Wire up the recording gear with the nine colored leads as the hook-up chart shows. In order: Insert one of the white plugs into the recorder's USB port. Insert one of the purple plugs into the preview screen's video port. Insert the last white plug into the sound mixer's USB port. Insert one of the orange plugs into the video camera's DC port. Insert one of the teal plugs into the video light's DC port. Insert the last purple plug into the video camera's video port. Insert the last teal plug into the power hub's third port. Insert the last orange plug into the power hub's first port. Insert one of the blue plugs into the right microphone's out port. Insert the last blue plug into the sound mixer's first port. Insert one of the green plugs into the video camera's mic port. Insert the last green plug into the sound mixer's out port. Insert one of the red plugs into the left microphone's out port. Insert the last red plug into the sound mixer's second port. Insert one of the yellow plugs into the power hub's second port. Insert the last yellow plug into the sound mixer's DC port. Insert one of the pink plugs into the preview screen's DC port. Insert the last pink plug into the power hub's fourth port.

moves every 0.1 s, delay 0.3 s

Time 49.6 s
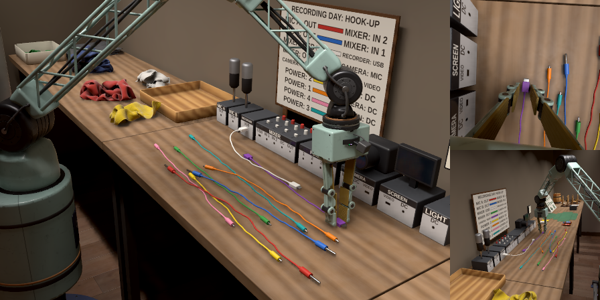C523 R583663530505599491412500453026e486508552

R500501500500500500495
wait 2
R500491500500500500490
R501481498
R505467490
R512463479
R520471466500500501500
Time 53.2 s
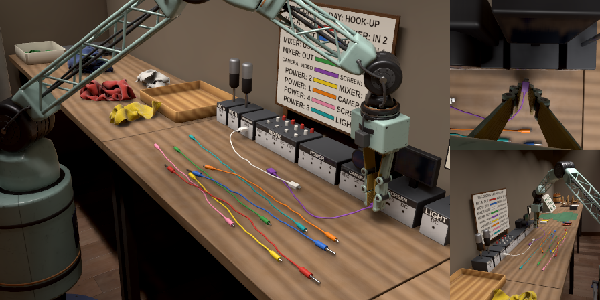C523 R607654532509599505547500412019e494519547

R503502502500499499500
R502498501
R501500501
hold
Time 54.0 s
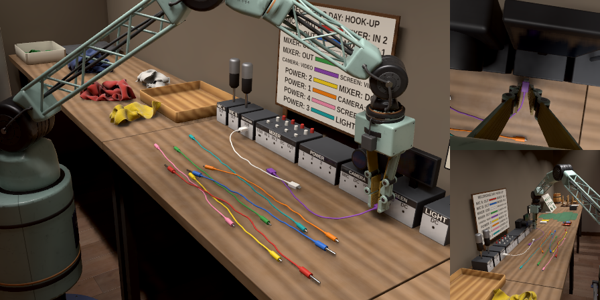C523 R610656535509599506555500417019e497523548

R504500503
R504501503500499500500
R505500503
R506500504
R506500504
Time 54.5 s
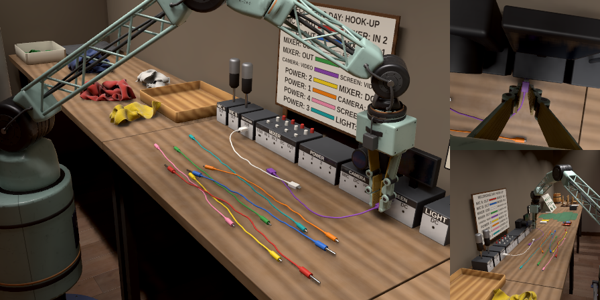C523 R611656536509599506555500417019e498524548

R507500505
R508500505
R509500506
hold
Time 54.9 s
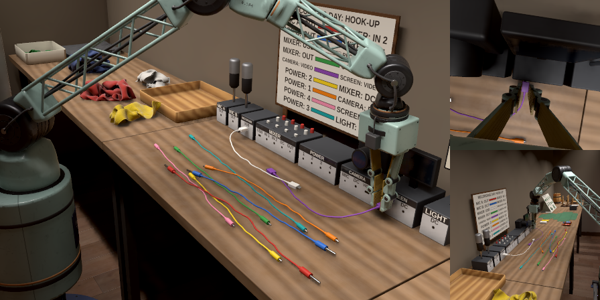C523 R612656536508600505556500417019e499525549

hold
R502500501
R499500499
R498500499
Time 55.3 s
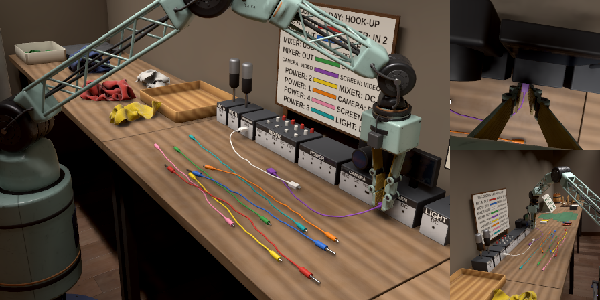C523 R613656537507600505556500417019e500527549

hold
R499500500500500501500
hold
hold
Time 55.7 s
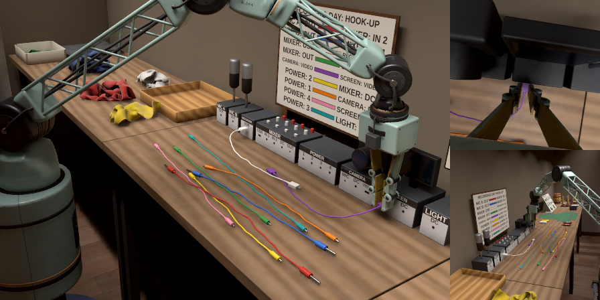C523 R613656537510599506556499417019e498525549

R499500500500500500512
R500500500
hold
R500500500
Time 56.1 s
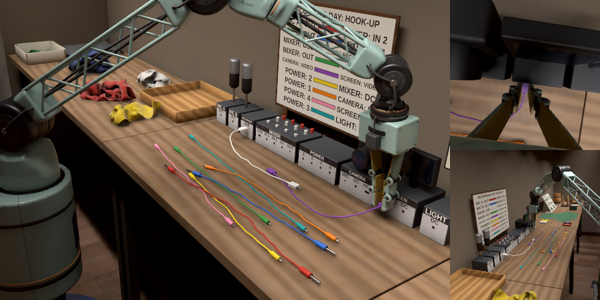C523 R613656537509599506556500417019e499525549

hold
hold
hold
hold
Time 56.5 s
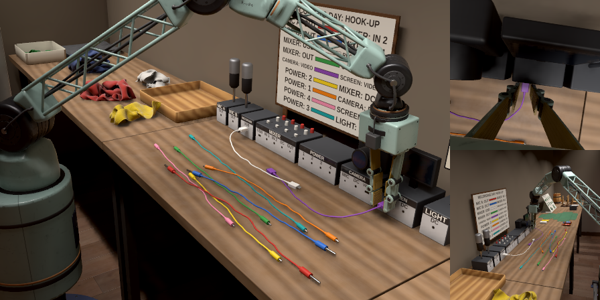C523 R613656537509599506556500417031e499525549

R498493499
R495484498
R487474501500505500500
R480471506500510500500
R475479514500515500500
R474490519500519501500
R473500523500520502500
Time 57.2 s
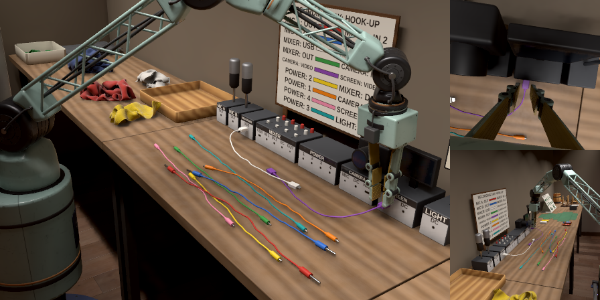C523 R611650536509599505554500416031e495521549

R473501524500520501500
R473501524500520501500
R473502523500520501500
R474501524501520501500
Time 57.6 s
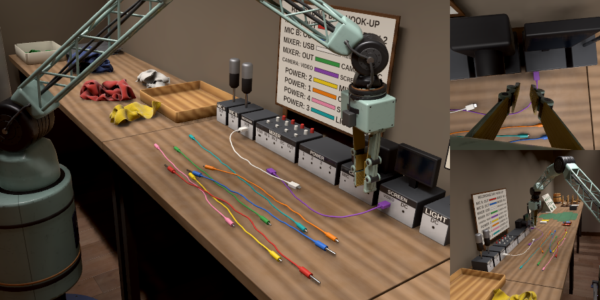C523 R600645544511599503531499405031e486509555

R474501524501520502500
R473502523501520502500
R473502524500520501500
R473502523500520501500
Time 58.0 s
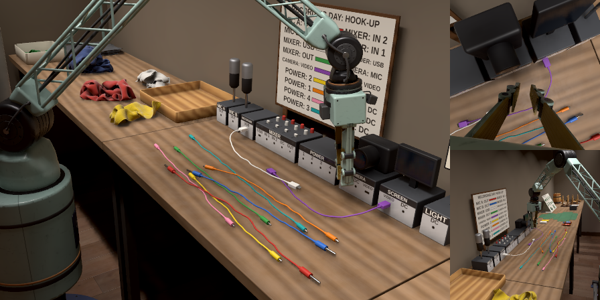C523 R589646554512599500502499400031e479500561

R474501524501520501500
R474502523501520502500
R474501523501520502500
R474502523500519502500
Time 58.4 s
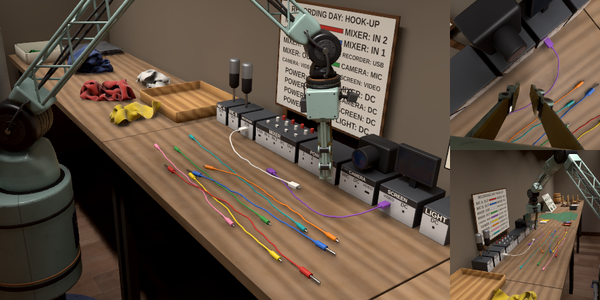C523 R578646564512599497473500404031e472494568

R475502522500518501500
R478502519500516501500
R482501515501513501500
R488502511501509501500
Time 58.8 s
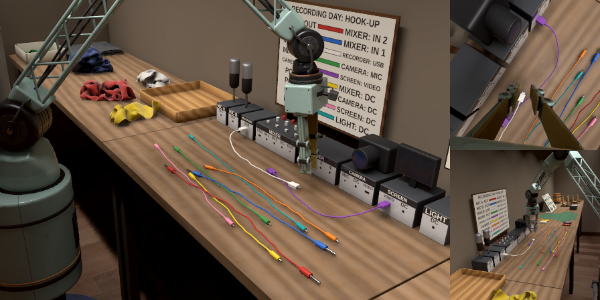C523 R567647573510599494446500416031e467490574

R491500508501506501500
hold
R499500501
hold
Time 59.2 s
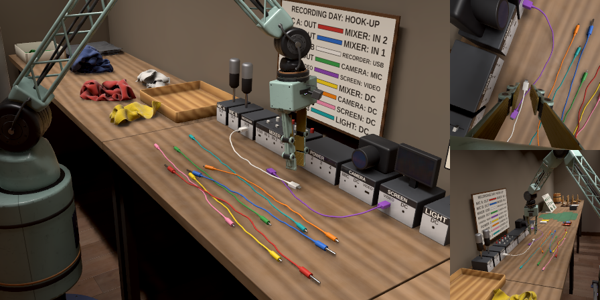C523 R560648580509599492431500428031e463487578

R500500500
R500501500500500501497
R500506499
R501514498
